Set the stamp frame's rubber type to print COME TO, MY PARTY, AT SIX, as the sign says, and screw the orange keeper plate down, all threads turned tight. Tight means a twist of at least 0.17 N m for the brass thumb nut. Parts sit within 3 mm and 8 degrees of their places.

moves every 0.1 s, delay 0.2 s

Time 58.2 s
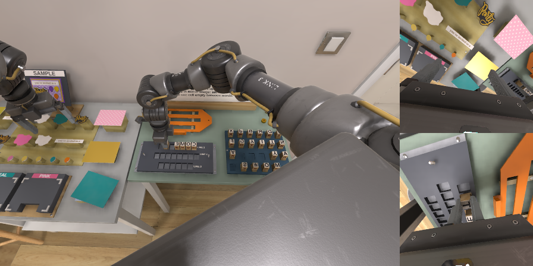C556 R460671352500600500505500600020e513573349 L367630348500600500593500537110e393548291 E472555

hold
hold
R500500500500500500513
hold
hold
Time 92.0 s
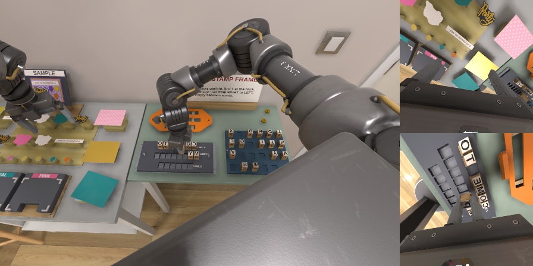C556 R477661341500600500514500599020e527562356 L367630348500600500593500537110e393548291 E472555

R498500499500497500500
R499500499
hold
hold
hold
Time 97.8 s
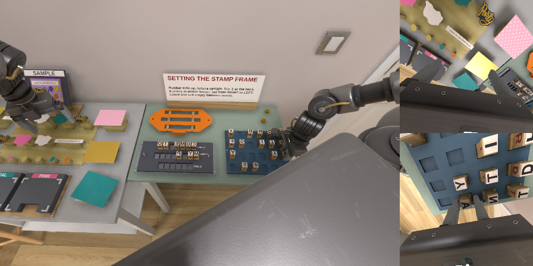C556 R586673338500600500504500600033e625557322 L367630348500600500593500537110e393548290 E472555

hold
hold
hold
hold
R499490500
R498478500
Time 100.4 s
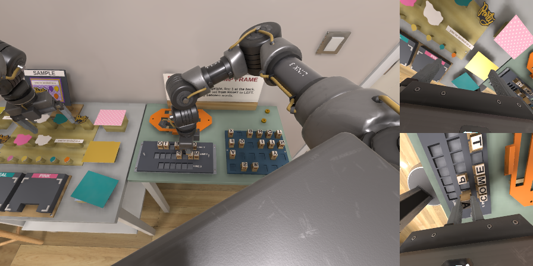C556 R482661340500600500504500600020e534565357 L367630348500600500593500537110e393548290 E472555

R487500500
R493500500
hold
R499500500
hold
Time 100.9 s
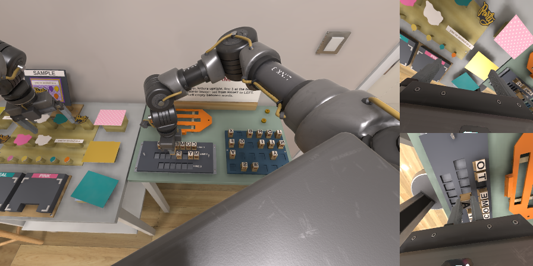C556 R468661340500600500504500600020e521566354 L367630348500600500593500537110e393548290 E472555

hold
R501510500
R501519500
R501522500
R500517501
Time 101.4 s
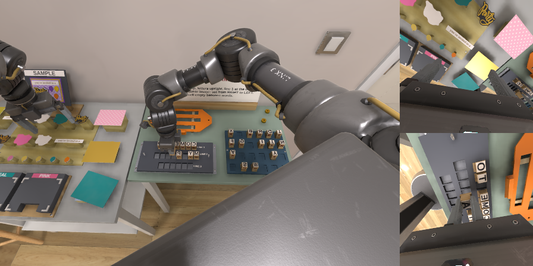C556 R469663340500600500504500600020e521566354 L367630348500600500593500537110e393548291 E472555

R500513500
R500510499
R500508499
R500508500
hold
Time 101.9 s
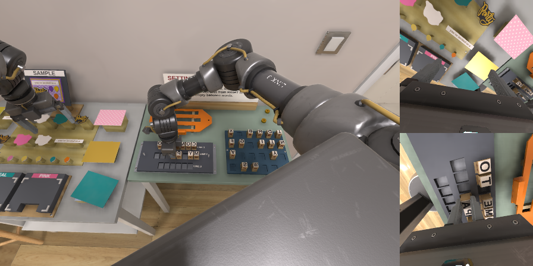C556 R469671340500600500504500600020e520572352 L367630348500600500593500537110e393548291 E472555

hold
hold
R500501500500500500513
hold
hold
hold
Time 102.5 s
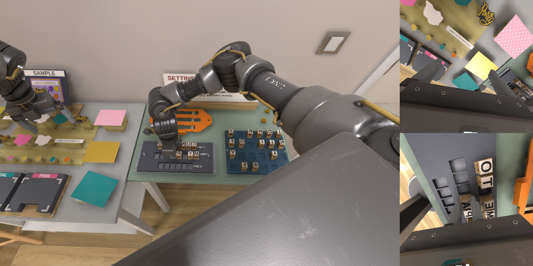C556 R469672340500600500504500600020e520573352 L367630348500600500593500537110e393548291 E472555

hold
hold
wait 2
R500489500
R503479501
R519473506
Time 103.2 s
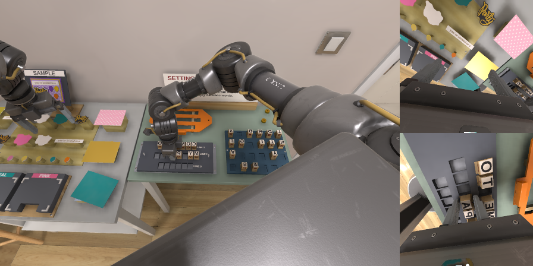C556 R469673340500600500504500600033e520573352 L367630348500600500593500537110e393548291 E472555

R539477510
R557486516e554484516
R567496519
R570502520
R570503520
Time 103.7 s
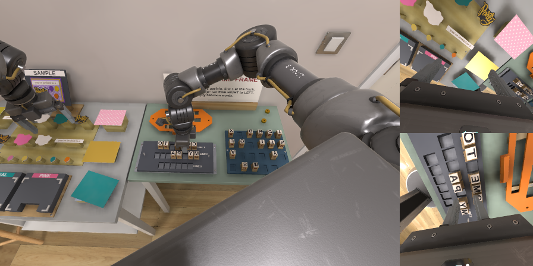C556 R485663345500600500504500600033e534566357 L367630348500600500593500537110e393548291 E472555

R570502520
R570501520
R570502519
R570502520e563491484
R570502520e558490481
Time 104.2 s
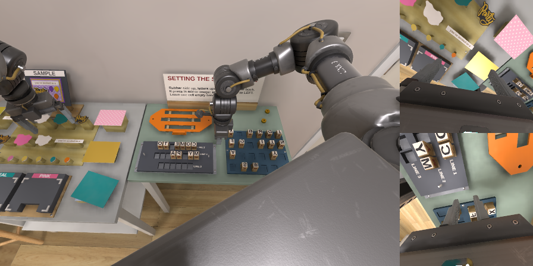C556 R520664354500600500504500600033e569563357 L367630348500600500593500537110e393548291 E472555

R568501520e554491478
R567501519e550492476
R561502517
R546501513
R529501509
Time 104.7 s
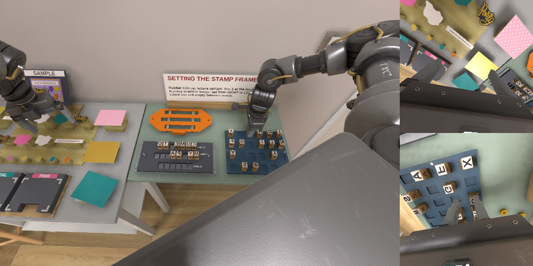C556 R557665364500600500504500600033e602558344 L367630348500600500593500537110e393548291 E472555

R514500505
R506500502
hold
R501500500
hold
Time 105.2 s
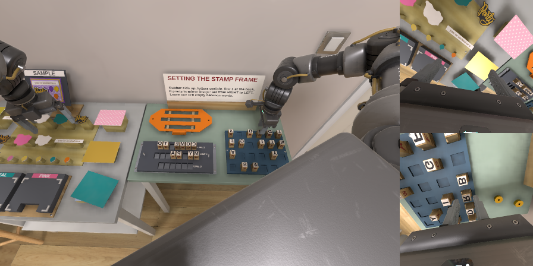C556 R566665367500600500504500600033e607558341 L367630348500600500593500537110e393548290 E472555

hold
hold
R499509500500501500500
R499519500
R500521500
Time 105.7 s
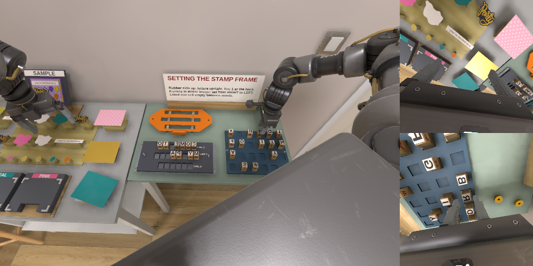C556 R566665367500600500504500600033e607558341 L367630348500600500593500537110e393548290 E472555

R500516500
R500508500
R500503500
hold
R500500499500500500467
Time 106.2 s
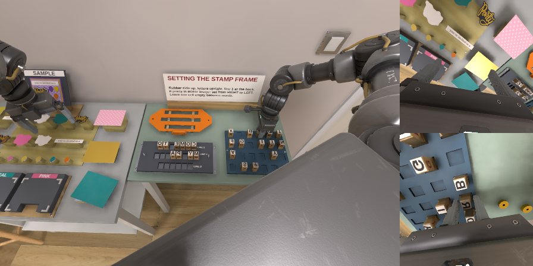C556 R566673367500600500505500600033e604562342 L367630348500600500593500537110e393548290 E472555

hold
hold
hold
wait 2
R500489500
R499478500
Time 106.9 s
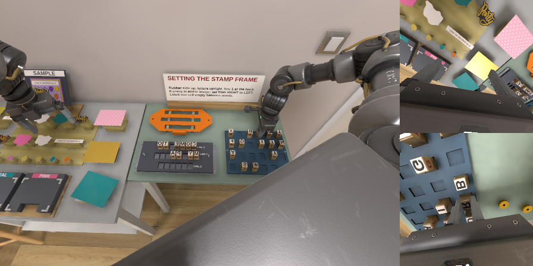C556 R566673367500600500505500600020e604562342 L367630348500600500593500537110e393548290 E472555

R491463498
R480457493
R460469489e483486513
R442488485
R432501482
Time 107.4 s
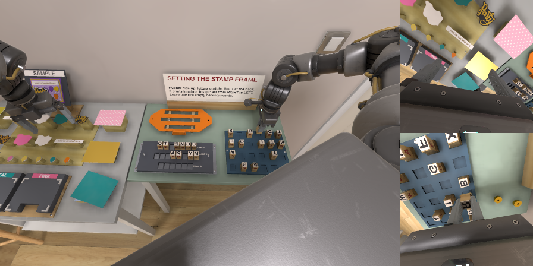C556 R562661366500600500505500600020e606556341 L367630348500600500593500537110e393548290 E472555

R430503481
R430503481
R431503481
R432503481e433506516
R432502481
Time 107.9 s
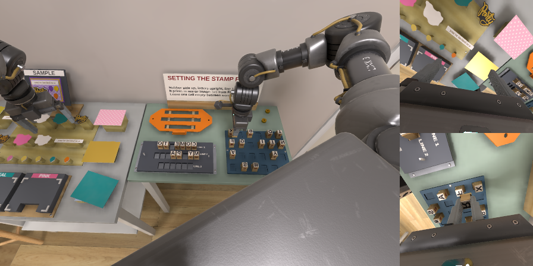C556 R531658358500600500505500600020e583558354 L367630348500600500593500537110e393548290 E472555

R431502482
R430503481
R431502481
R432502480
R436502482
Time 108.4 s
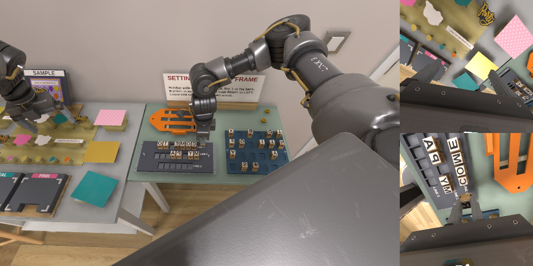C556 R497660349500600500505500600020e549562359 L367630348500600500593500537110e393548290 E472555

R441502484
R457501488
R473501493
R487501496
R494500498
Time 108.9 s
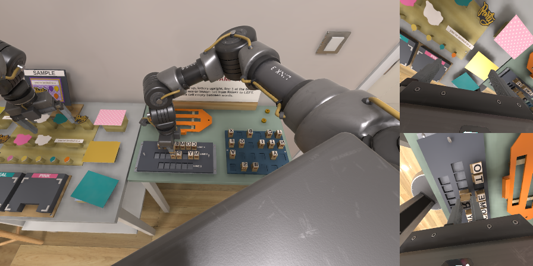C556 R467661342500600500505500600020e520565353 L368630348500600500593500537110e393548291 E472555

R497500499
hold
hold
hold
hold
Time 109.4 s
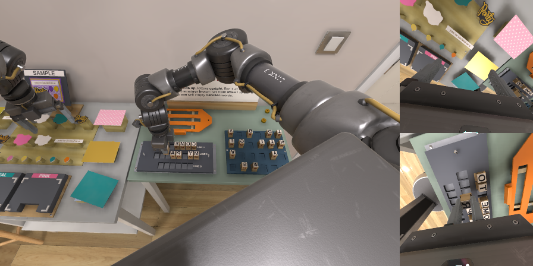C556 R462661341500600500505500600020e515566352 L367630348500600500593500537110e393548290 E472555

hold
hold
R500510500
R501519500
R501521500
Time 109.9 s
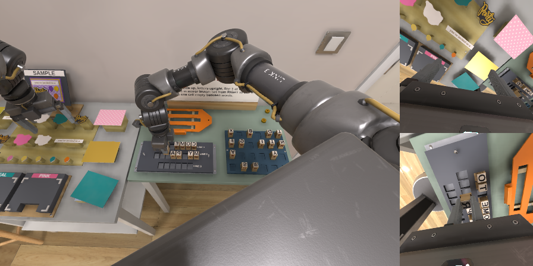C556 R462661341500600500505500600020e515566352 L367630348500600500593500537110e393548290 E472555

R500516500
R500513500
R500510500
R500508499
R500508500
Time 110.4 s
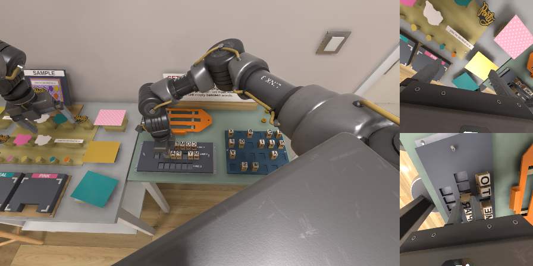C556 R462669341500600500505500600020e515571350 L367630348500600500593500537110e393548290 E472555

R500505500
hold
hold
R500500500500500500513
hold
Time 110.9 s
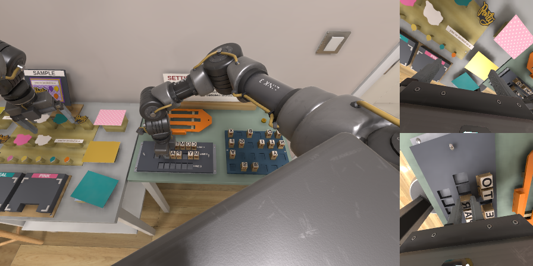C556 R462672341500600500505500600020e514573350 L367630348500600500593500537110e393548291 E472555

hold
hold
hold
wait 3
R500490500
R504479500
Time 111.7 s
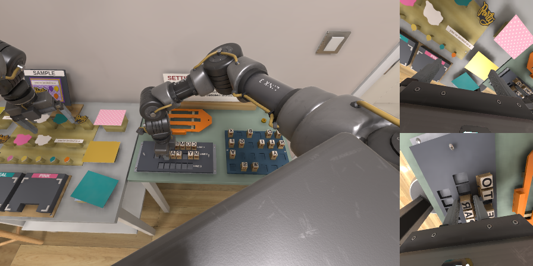C556 R462672341500600500505500600033e514573350 L367630348500600500593500537110e393548291 E472555

R520474502500504500500
R539477504500512500500e536484517
R554486507500528500500e552491518
R561495508500543500500
R564501507499551499500
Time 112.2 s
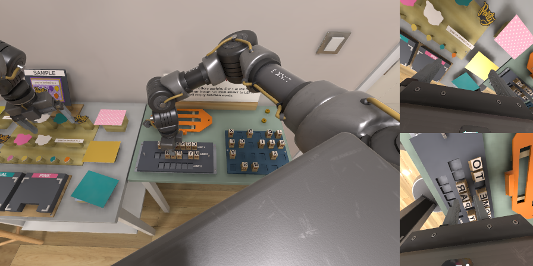C556 R475662342500600501523500597033e528567356 L367630348500600500593500537110e393548291 E472555

R563502507499553499500
R562502507500554500500
R563502508500554500500
R563502507500554500500
R563502507500554499500e563495490
